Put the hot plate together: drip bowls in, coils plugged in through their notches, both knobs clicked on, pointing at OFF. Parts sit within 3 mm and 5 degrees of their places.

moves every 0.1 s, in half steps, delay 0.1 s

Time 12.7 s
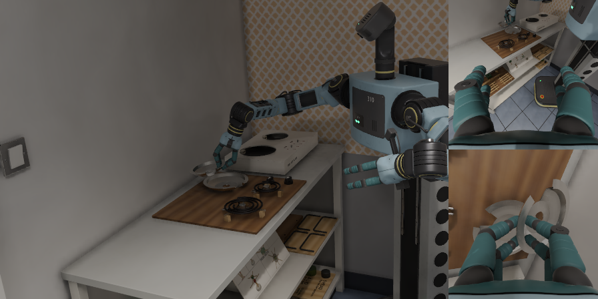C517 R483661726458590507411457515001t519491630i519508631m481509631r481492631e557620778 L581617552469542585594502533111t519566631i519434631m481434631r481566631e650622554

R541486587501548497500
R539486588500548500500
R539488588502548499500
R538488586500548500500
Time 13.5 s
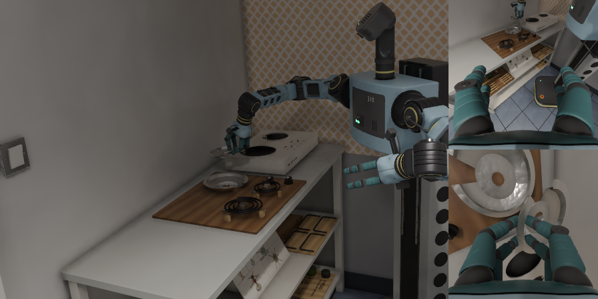C517 R496657756469591528433458561001t519491630i519508631m481509631r481492631e571607790 L581617552469542585594502533111t519566631i519434631m481434631r481566631e650622554

R538492586500548500500
R537492584502548499500
R537492584502548499500
R535494585500546500500m500494498
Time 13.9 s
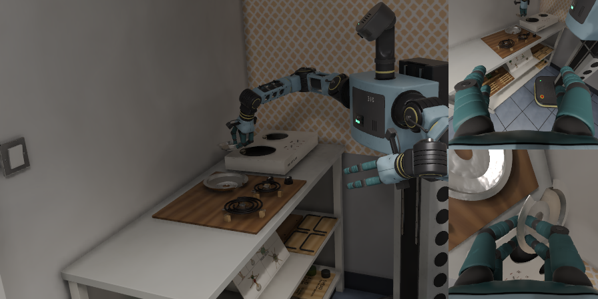C517 R503655771478591536453458578001t519491630i519508631m481509631r481492631e577599794 L581617552469542585594502533111t519566631i519434631m481434631r481566631e650622554

R535494585500546500500
R537496584500546500500
R537496584500548500500
R535496585500548500500
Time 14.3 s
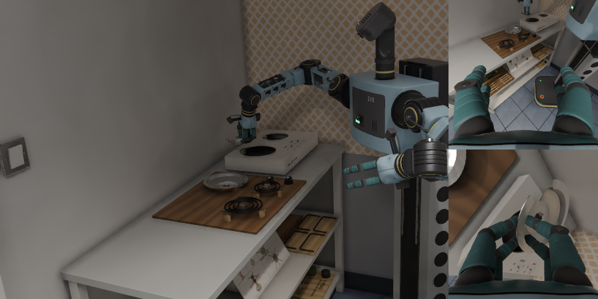C517 R509655785488591540476458588001t519491630i519508631m481509631r481492631e583592796 L581617552469542585594502533111t519566631i519434631m481434631r481566631e650622554

R535498585502548499500
R536498587502548499500
R538498586502546499500
R537498584500546500500
